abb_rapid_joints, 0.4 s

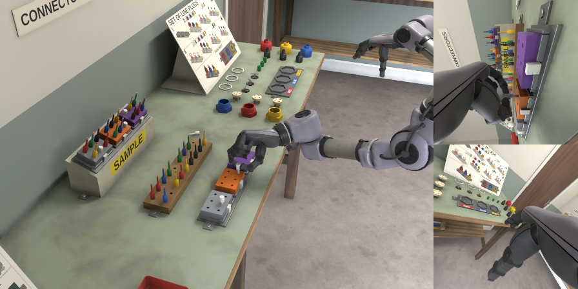R joints 0 -10 110 -11 -60 2, 514 -233 142, 23 0 -97, 97 -10 23, 96, tips 15 -12 123, 26 105 124, 5 106 125, -16 106 122, -40 102 103. L joints 3 1 65 -82 -61 49, 455 434 55, -18 83 -53, -90 -36 -25, 0, tips 15 -34 108, 22 -55 110, 5 -45 63, -12 -43 56, -28 -40 51. Torso joints 547. Base. Camera -255 1095 786, 64 -53 -56, -64 -77 0
T_ROB_R: MoveAbsJ [0.0,-10.2,110.1,-11.3,-59.6,2.3], vmax, fine, tool0;
T_ROB_R: g_MoveTo 96.0;
T_ROB_R: Set_thumb [15.0,-12.1,123.1];
T_ROB_R: Set_index [25.9,105.4,124.4];
T_ROB_R: Set_middle [5.0,106.3,125.3];
T_ROB_R: Set_ring [-16.1,106.2,121.7];
T_ROB_R: Set_little [-39.7,102.0,103.2];
T_ROB_L: MoveAbsJ [3.5,1.3,64.8,-82.1,-61.5,49.1], vmax, fine, tool0;
T_ROB_L: g_MoveTo 0.4;
T_ROB_L: Set_thumb [14.7,-34.4,108.3];
T_ROB_L: Set_index [21.6,-54.9,109.8];
T_ROB_L: Set_middle [5.0,-44.8,62.7];
T_ROB_L: Set_ring [-11.8,-42.9,55.9];
T_ROB_L: Set_little [-27.8,-40.3,51.2];
Set_torso [546.8];
Set_base [0.0,0.0,0.0];

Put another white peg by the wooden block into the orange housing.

T_ROB_L: MoveAbsJ [3.7,1.4,63.8,-82.5,-61.3,50.0], vmax, fine, tool0;
T_ROB_L: g_MoveTo 0.0;
T_ROB_L: Set_thumb [17.1,-45.2,103.2];
T_ROB_L: Set_index [20.6,-46.3,104.9];
T_ROB_L: Set_middle [5.0,-44.8,62.6];
T_ROB_L: Set_ring [-11.6,-42.9,55.9];
T_ROB_L: Set_little [-27.6,-40.4,51.7];
